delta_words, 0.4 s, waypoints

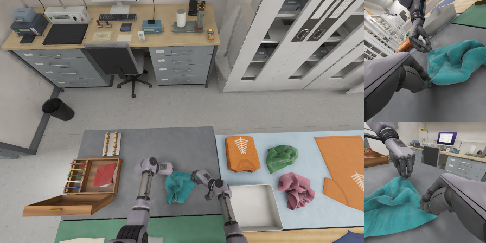R 65 974 37, -53 84 -11, -39 -13 91, 0, tips 14 39 124, 21 49 125, 5 50 125, -11 40 65, -27 38 58. L -83 970 78, 12 99 1, -99 12 -6, 0, tips 15 -37 126, 21 -50 126, 5 -49 126, -12 -43 56, -28 -40 51. Base. Camera 1819, 0 91 41, 100 0 0

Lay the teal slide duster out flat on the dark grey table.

R right 4 up 1 away 2 cw 2 tipleft 1 open 30t500482500i502521502m500521501r500500500l500500500 L left 3 up 10 away 2 tipaway 0 open 1t503472488i499515494m500512493r500500500l500500500 B500500500
